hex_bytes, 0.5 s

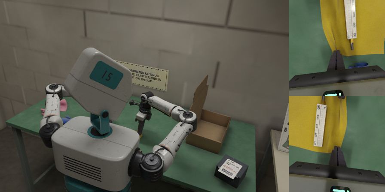R 16 886 1191, -13 99 6, 40 0 92, 1. L -177 887 1262, 1 100 0, -40 0 -92, 2. Camera 901, 2 47 88, 100 -5 0

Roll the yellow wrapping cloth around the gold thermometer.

8397586CD7678047E7FAB80486C6FD8998117FFFA4
